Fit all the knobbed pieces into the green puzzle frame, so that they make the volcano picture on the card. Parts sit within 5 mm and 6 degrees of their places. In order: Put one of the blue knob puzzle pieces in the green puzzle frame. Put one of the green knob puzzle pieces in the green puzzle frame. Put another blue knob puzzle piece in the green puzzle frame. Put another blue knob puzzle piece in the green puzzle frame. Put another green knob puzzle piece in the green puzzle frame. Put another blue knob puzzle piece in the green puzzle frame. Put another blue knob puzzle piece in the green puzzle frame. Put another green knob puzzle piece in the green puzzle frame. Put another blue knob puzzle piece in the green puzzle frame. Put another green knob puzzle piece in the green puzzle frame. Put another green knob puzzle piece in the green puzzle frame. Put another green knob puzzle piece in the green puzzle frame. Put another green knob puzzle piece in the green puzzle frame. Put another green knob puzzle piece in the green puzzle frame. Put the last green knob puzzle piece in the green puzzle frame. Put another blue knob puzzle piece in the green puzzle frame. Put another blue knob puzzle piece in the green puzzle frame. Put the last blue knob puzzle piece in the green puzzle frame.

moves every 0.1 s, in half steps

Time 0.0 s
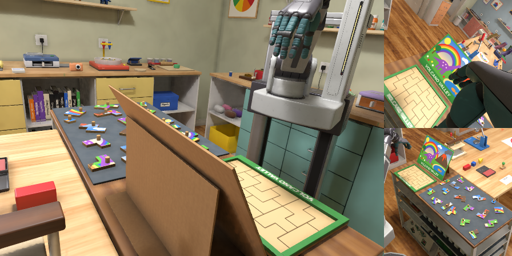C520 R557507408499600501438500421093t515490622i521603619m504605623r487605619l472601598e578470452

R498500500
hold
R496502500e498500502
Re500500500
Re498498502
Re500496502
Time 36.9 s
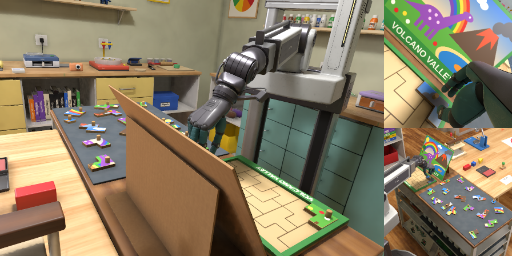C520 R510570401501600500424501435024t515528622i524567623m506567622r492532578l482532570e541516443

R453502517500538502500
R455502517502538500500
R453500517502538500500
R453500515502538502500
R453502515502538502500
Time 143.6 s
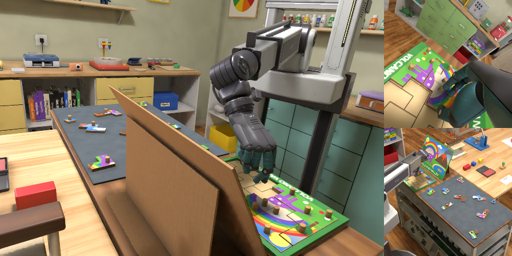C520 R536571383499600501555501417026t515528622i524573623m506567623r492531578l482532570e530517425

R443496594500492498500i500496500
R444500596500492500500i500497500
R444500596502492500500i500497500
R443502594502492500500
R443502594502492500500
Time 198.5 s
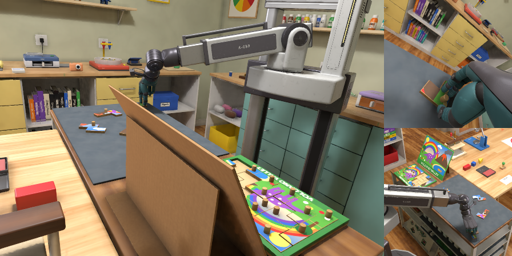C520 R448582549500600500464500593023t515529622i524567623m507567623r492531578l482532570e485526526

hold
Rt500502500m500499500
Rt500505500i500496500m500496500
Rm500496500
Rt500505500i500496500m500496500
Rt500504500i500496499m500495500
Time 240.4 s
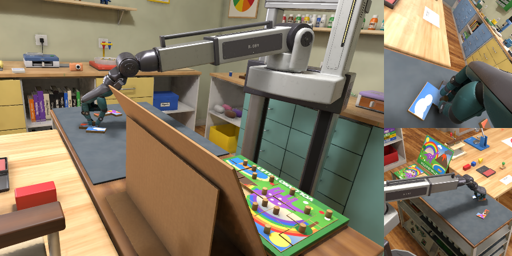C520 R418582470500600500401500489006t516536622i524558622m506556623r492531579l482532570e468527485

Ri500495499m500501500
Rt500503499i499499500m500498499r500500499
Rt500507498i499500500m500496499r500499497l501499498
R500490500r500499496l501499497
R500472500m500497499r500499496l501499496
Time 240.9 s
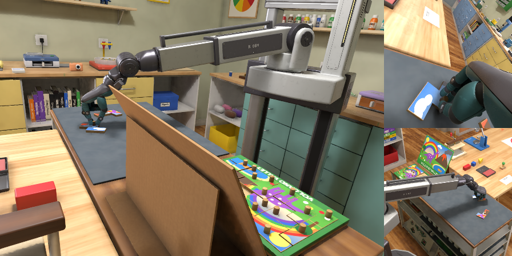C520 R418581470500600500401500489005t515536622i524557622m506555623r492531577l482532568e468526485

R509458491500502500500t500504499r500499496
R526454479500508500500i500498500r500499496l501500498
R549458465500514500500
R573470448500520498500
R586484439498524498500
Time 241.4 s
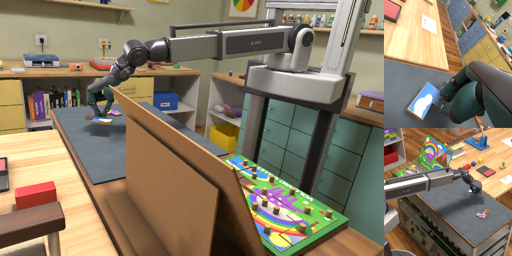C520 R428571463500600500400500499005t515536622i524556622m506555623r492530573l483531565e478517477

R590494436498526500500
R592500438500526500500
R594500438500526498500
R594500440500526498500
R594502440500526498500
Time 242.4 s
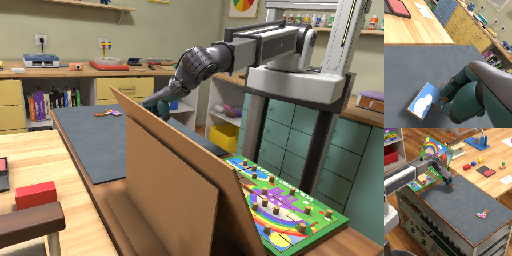C520 R477570430498600498411500546005t515536622i524556622m506555623r492530573l483531565e520516441

R590500434500526496500
R590500432500526498500
R587502431500526498500
R585502429500526498500
R585502427500526498500
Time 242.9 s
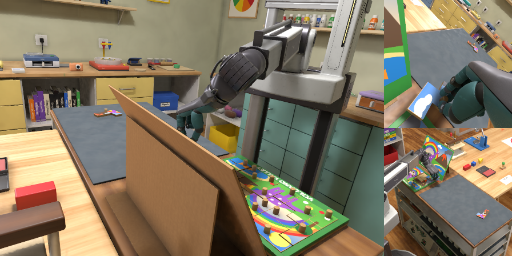C520 R501570412497600497425500566005t515536622i524556622m506555623r492530573l483531565e537516420

R583502425498526496500
R580504421498526496500
R573510424500524498500
R561518431500520498500t501505498i499500500m500497498r500500498
R545522447500514496500
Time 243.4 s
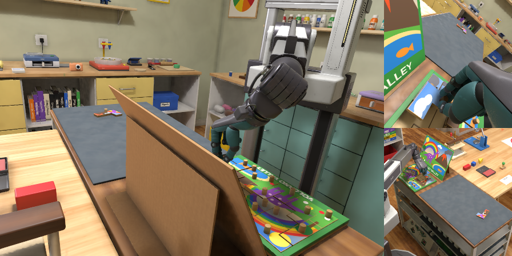C520 R521571392496600497441500581005t515536622i524556622m506555623r492530573l483531565e550518397

R527524467500510498500
R510518483
R501508494
hold
hold
R498500500500500498500
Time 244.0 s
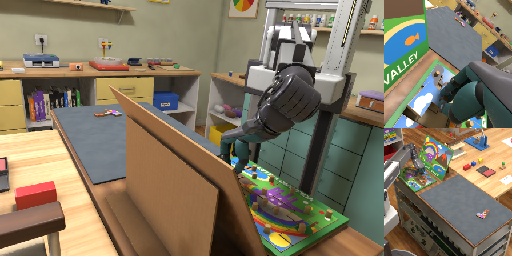C520 R525575387497600497445501584005t516536622i523557622m507555623r492530572l483531565e553521392

hold
R498502500500496500500
R498506500500486502500t499504499i500498499
R498508500502480504500
R498506502503478506500
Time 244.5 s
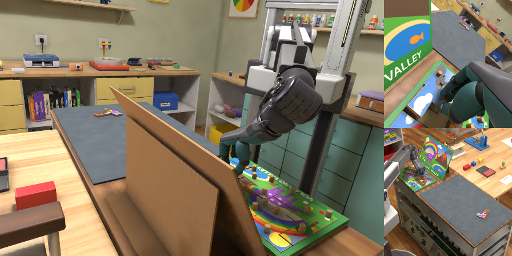C520 R525576387496600498438500579005t516536622i524557621m507555623r492530572l483531565e554522393

R498510502503484506500
R498516502
R498518500500498500500
R498516500
R494512501
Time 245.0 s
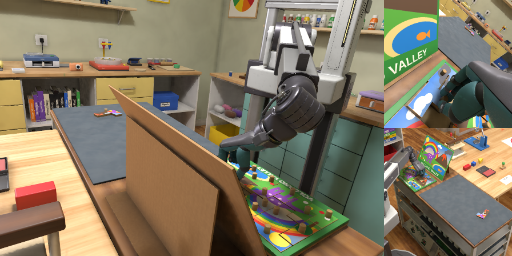C520 R525580388494600498433497574005t516536622i524557621m507555623r492530572l483531565e556526394

R490508501
R490506501
R494506501
hold
hold
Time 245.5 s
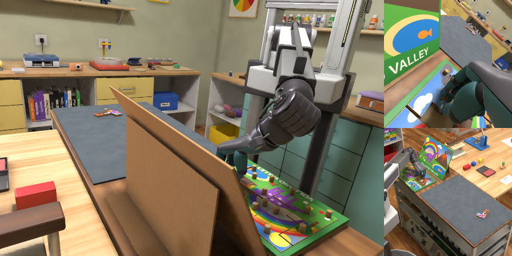C520 R524582388494600498433497574005t516536622i524557621m507555623r492530572l483531565e555528394

hold
Rt500502499i500499500m500499500r500500499
Rt501500500i500501500m500501500r500499500
Rt500499500r499500500
Ri500501500r500500499
Rt500499500i500501500m500501500r500500499
R498502500t500499500i500502500m500502500
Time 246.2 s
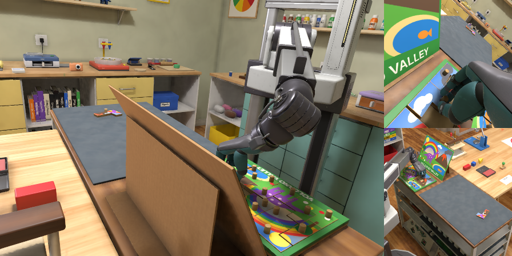C520 R524582388494600498433497574008t516534622i524558621m507557623r492530573l483531565e555528394

Rt500495500i500505501m500506500r500501500
R498500500t500494500i500509501m500511500r500501502l500500502
Rt499495500i500509501m500509500r500501503l500500504
Rm500505500r499501503
Rm500501500r499501503
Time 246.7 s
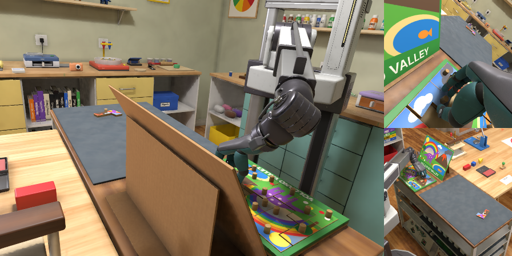C520 R524582388494600498433497574024t515529622i524569623m507567623r492531577l483531568e555528394

Ri500499500l500501502
R498490500
R498476500i500498500l500501502
R489462511500496500500
R473454529500488500500
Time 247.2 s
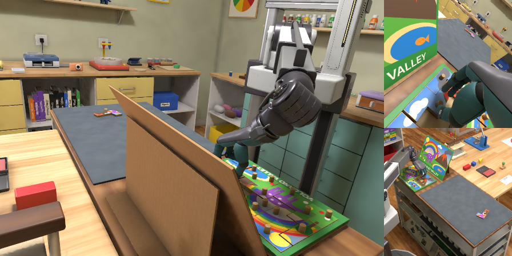C520 R523576389494600498431497572024t515528622i524567623m507567623r491532578l482532570e555524395

R455458549500480498500
R440472564500474498500
R431484573500470500500
R430492578500470500500
R428498578502470500500
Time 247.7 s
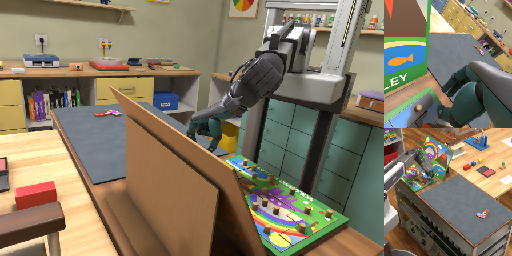C520 R507570407497600497415499553024t515528622i524567623m507567623r491532578l482532570e545517417

R426500578502468500500
R428502578500468502500
R428502580500468502500
R428500580500468500500
R428500578500468500500
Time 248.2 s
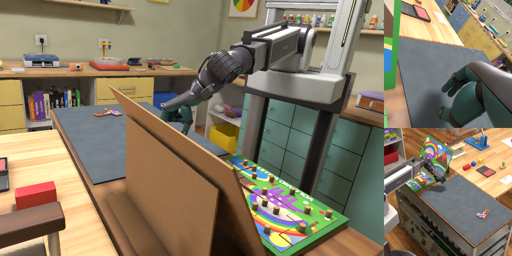C520 R488570429498600497403499525024t515528622i524567623m507567623r491532578l482532570e533517444

R428500578500470500500
R428502578500470502500
R428502578502468502500
R428500578502468502500
R426500578500470500500
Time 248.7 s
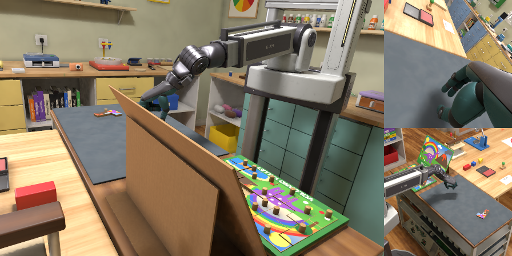C520 R469570450499600497400499496024t515528622i524567623m507567623r491532578l482532570e518516469

R426500578500470500500
R428500578500470502500
R428500578502468502500
R428500578502468502500
R427500576502470502500
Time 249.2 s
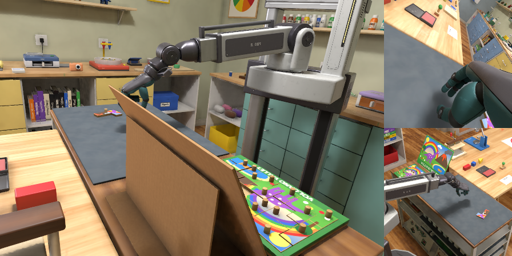C520 R452570469500600498405499470024t515528622i524567623m507567623r491532578l482532570e500516492

R429500576502470500500
R430502578502468500500
R428502578500468502500
R428500578500468502500
R429502576502468500500
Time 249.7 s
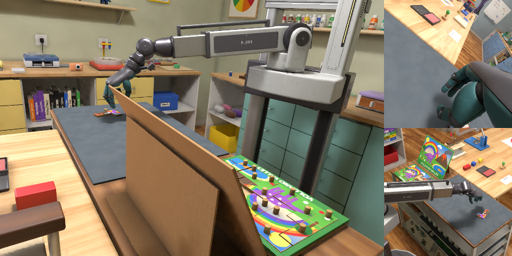C520 R432570493500600498419499441024t515528622i524567623m507567623r491532578l482532570e479517514

R429504576502468500500
R435510569502472502500
R444518560502476502500
R458522545502482500500
R475524527502490500500
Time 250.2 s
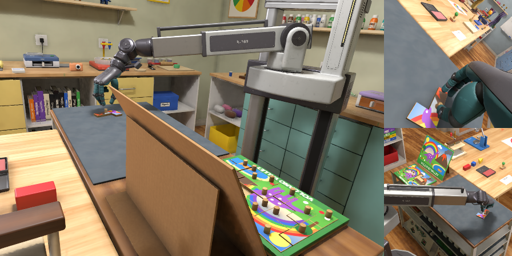C520 R417574509500600500434500425024t515528622i524567623m507567623r491532578l482532570e458520531

R489518511
R498508500500498500500
R500502498
hold
hold
R500506498
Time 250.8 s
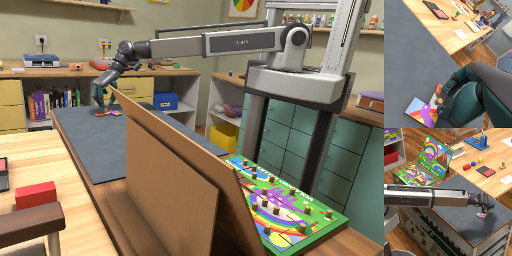C520 R417576510500600500435500424024t515528622i524567623m507567623r491532578l482532570e456522533

R500514498
R500520498
R500522498
R500520498
R500514498
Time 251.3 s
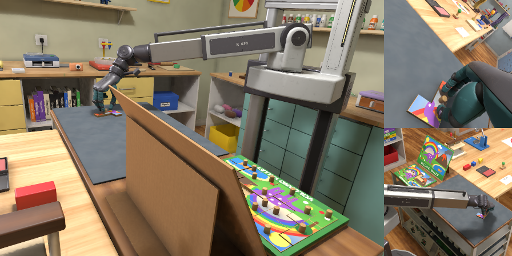C520 R417581510500600500435500424024t515528622i524567623m507567623r491532578l482532570e456526533

hold
hold
hold
Rt500504500i500499500m500497500
R500500498t500505500i500497500m500495500
Rt500505500m500495500
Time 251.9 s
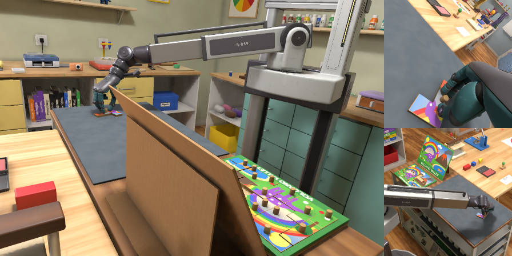C520 R417582510500600500435500424017t515532622i524565623m507564623r491532578l482532570e456527533

Rt500505500i500497500m500495500
Rt500505500i500497500m500495500
Rt500504500i500497500m500495500
Rt500504500i500497500m500495500
Rt500504500i500497500m500495500
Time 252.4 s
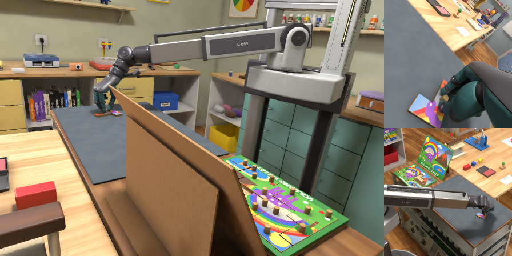C520 R417582510500600500435500424006t515537622i524561623m507557623r491532578l482532570e456527533

Rt500499500i500496499m500500499
Rt500502499i500499500m500499499
Rt500506498i499499500m500498499r500499497l500500499
Rr500499496l501500497
R500490498t501505498
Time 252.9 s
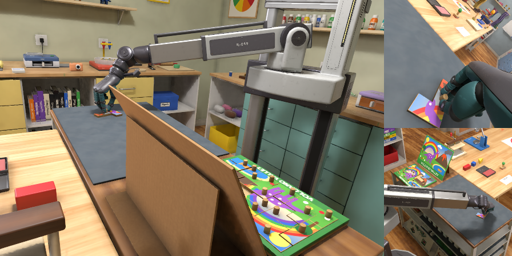C520 R417582509500600500435500424004t515539622i523561622m507556623r491531576l482532567e456527533

R500474498i500497499m499498499r500499496l501500497
R507460491500504500500r500499496
R520454478500510500500t500503499r500499496
R538456460500518500500
R558468440502526500500
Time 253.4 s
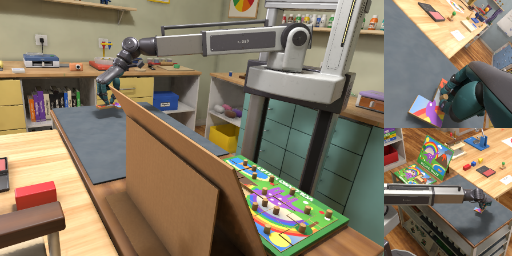C520 R422571504500600500428500431003t515539622i524560622m506554622r491530573l482532564e462518528

R571482426502532500500
R574492422500534500500
R576498422498534498500
R577502424500534498500
R575502424500534498500
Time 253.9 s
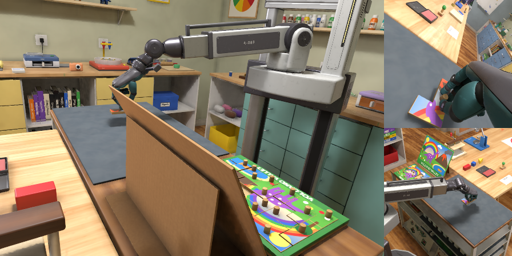C520 R442570483501600500410501457003t515539622i524560622m506554622r491530573l482532564e487516507

R574500422500534500500
R574500422500534500500
R574500422500534498500
R575502424498534498500
R575502424498536498500
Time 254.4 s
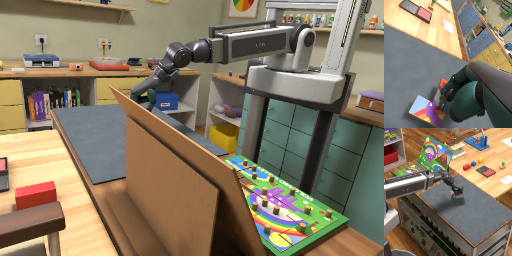C520 R463570462500600499401500487003t515539622i524560622m506554622r491530573l482532564e509515485

R575500424500536498500
R574500422500534498500
R574500422500534498500
R573502424500536498500
R572502422498536498500
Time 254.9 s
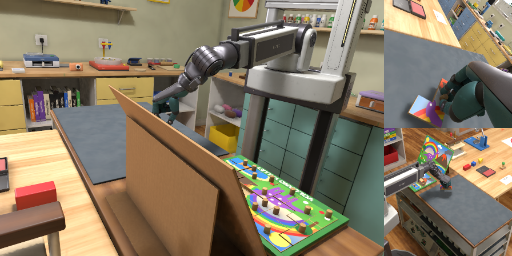C520 R482570442500600499402500520003t515539622i524560622m506554622r491530573l482532564e526516461

R574500422498534496500
R575500424500534496500
R575502424500534496500
R574502422500534498500
R574502422500536498500
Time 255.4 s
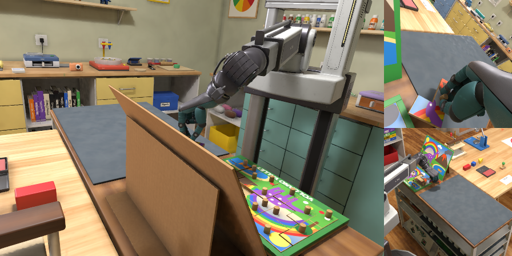C520 R503570421499600498413500550003t515539622i524560622m506554622r491530573l482532564e540516436

R573502424500536496500
R573502424500534496500
R572502422500534496500
R572504422498536496500
R567510429498532496500
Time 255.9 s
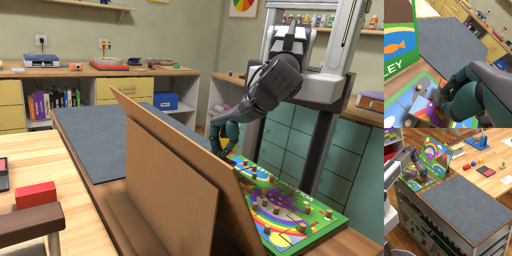C520 R523570400498600497434501575003t515539622i524560622m506554622r491530573l482532564e552516409

R558518438500528496500
R543522453500522496500
R525522471500514496500
R511518487
hold
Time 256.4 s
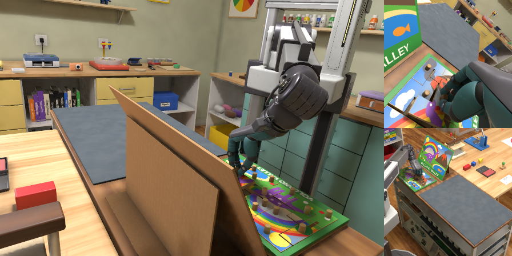C520 R531575391499600497445502583003t515539622i524560622m506554622r491530573l482532564e557521396

hold
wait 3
R496500502
hold
hold
hold
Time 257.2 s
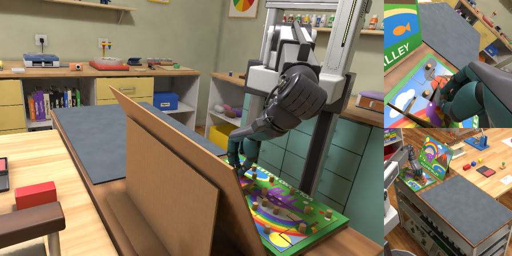C520 R531575392499600497445502583003t515539622i524560622m506554622r491530573l482532564e557521396

R500506500500510500500
R500514498500518500500
R500518498500514500500
R498520500
R498518502
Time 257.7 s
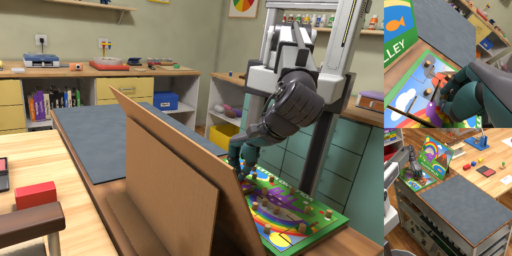C520 R531579391499600497452502588003t515539622i524560622m506554622r491530573l482532564e556524394

R498514500
R498512500
R498510500
R498506500
hold
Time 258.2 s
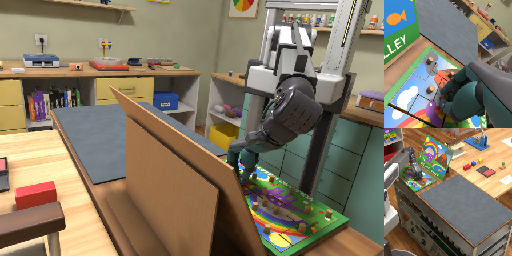C520 R531582391499600497452502588003t515539622i524560622m506554622r491530573l482532564e556527394

hold
Rt501502499l501500500
Rt500501500i500499500r500500499l501500500
Rt500499500i500501500m500501500r500500501l500500501
Rr500500501l500500501
Rt500499500i500501500m500502500r500500499
Rt500499500i500501500m500502500r500500499
Rt500497500i500503500m500504500
Rt500491500i500508500m500509500r500500501l500500502
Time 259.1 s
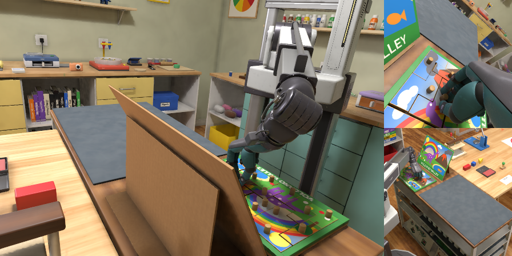C520 R531582391499600497452502588010t515536622i524563622m506558622r491530573l482531565e556527394

Rm500509501r500501503l500501502
Rl500500504
Ri500502501m500503501r500501503l500501504
Ri500500501
R498498500i499499500l500501502
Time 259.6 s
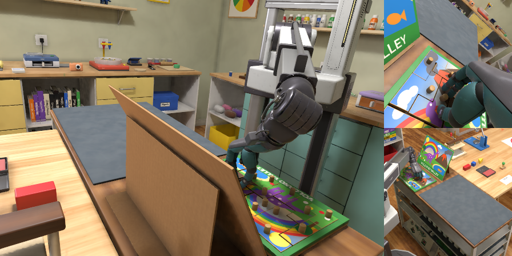C520 R531582391499600497452502588024t514529622i524570623m506566623r491531578l482532569e556527394

R498486500i499498500m501502500
R496470500i500497500m501501500l500500501
R494446503i500498500
R488428505
R477418510502500500500
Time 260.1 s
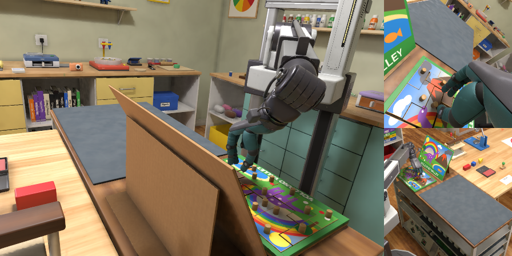C520 R530569392499600497452502588024t514528622i524567623m507567623r491531578l482532570e555517395

R465418516
R455428529502500498500
R448446542
R448470558502500500500
R453486569
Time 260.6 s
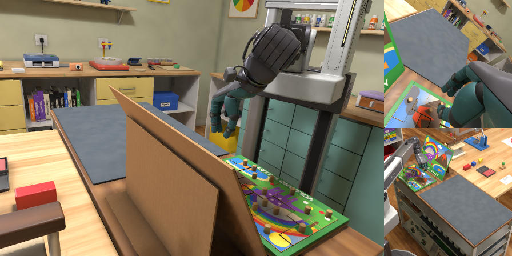C520 R518555403500600499452501588024t514528622i524567623m507567623r491531578l482532570e545504403

R467496570502500500500
R480500562
R489502547
R495500531
R497500514502500500500
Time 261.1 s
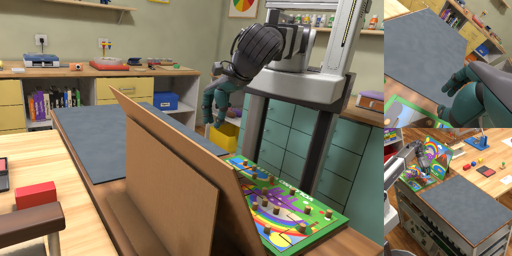C520 R515554416500600499452501588024t514528622i524567623m507567623r491531578l482532570e542503416

hold
hold
hold
hold
hold
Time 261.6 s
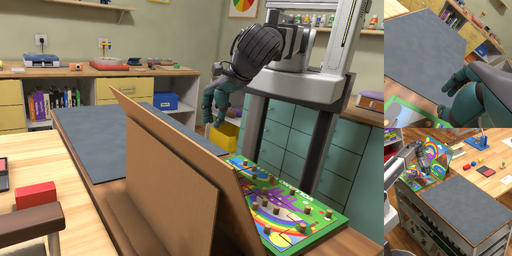C520 R515554416500600500452500588024t514528622i524567623m507567623r491531578l482532570e542503417

hold
hold
hold
hold
hold
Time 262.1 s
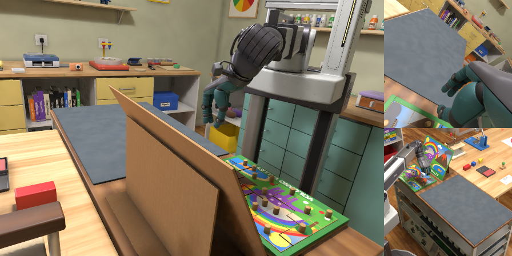C520 R515554416500600500452500588024t514528622i524567623m507567623r491531578l482532570e542503417

done
